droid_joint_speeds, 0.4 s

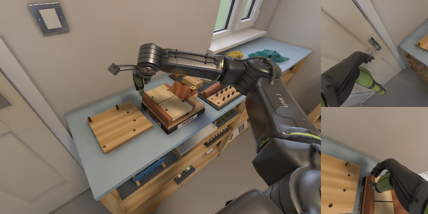R joints 90 43 -84 102 54 -79 67, 575 -183 145, 7 0 -100, 99 -13 7, 19, tips 15 30 125, 24 64 125, 6 64 125, -10 40 66, -22 39 60. L joints 109 65 -72 102 83 -93 36, 480 328 318, 0 0 -100, -100 0 0, 96, tips 15 12 123, 21 -106 124, 4 -106 125, -13 -107 122, -28 -104 102. Torso joints 340. Base. Camera 96 -36 513, 65 -33 -69, -45 -89 0

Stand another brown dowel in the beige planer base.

[0.06, 0.29, 0.09, 0.07, -0.01, -0.41, 0.31, 0.80, 0.000, 0.000, 0.000, 0.000, 0.000, 0.000, 0.000, 0.000, 0.000, 0.000, 0.000, 0.000, 0.000, 0.000, 0.000, 0.00, 0.00, 0.00, 0.00, 0.00, 0.00, 0.00, 0.00, 0.000, 0.000, 0.000, 0.000, 0.000, 0.000, 0.000, 0.000, 0.000, 0.000, 0.000, 0.000, 0.000, 0.000, 0.000, 0.000, 0.000, 0.000, 0.000]
